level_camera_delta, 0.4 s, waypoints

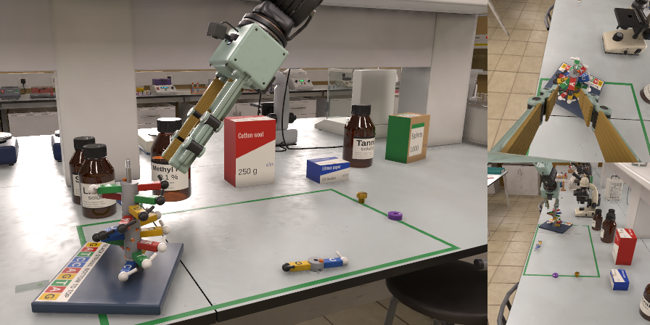R -107 170 740, -56 79 -25, -36 4 93, 49. Base. Camera 1296, 0 24 97, 100 -1 0

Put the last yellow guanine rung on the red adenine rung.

R651573514514501454501 B500500500
